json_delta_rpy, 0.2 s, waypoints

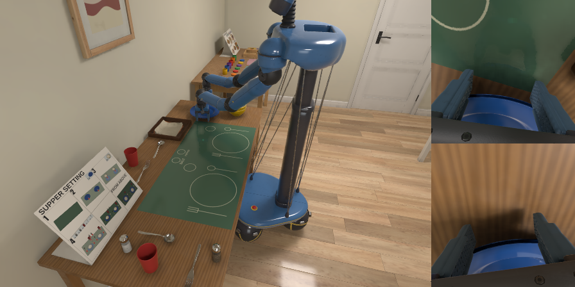R 601 -406 793, -5 20 -98, -98 -18 1, 76. L 557 -159 792, 3 -19 -98, 98 18 0, 76. Base. Camera 21 1452 1719, 22 -80 -56, -97 -26 -1

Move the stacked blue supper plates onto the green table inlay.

{"right": {"position": {"x": -0.7, "y": 5.7, "z": 7.0}, "rotation": {"roll": 0.8, "pitch": 0.1, "yaw": 0.1}}, "left": {"position": {"x": 1.3, "y": -6.4, "z": 10.7}, "rotation": {"roll": -1.0, "pitch": -0.4, "yaw": 0.0}}, "base": {"forward": 0.1, "left": -0.1, "turn_left": 0.0}}
